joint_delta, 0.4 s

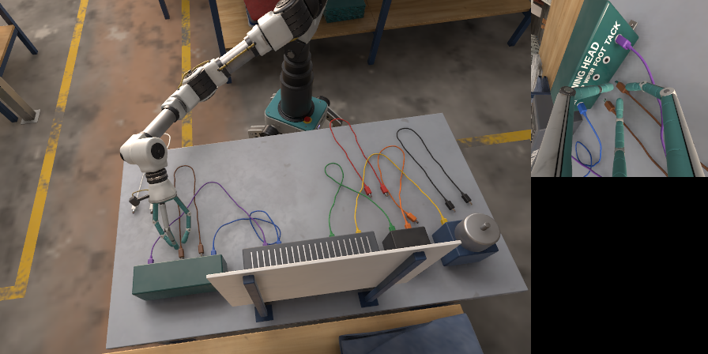R joints -47 42 98 61 -102 66 -37, 60 -983 42, 46 -53 -71, -47 53 -71, 28, tips 0 -20 199, 17 10 200, -17 10 199. Torso joints 221. Base. Camera 506 -1121 1039, -27 40 -87, 88 47 -6

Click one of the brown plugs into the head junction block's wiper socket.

R509504490493496490505499t500500500i500500500m499500500 B500500500
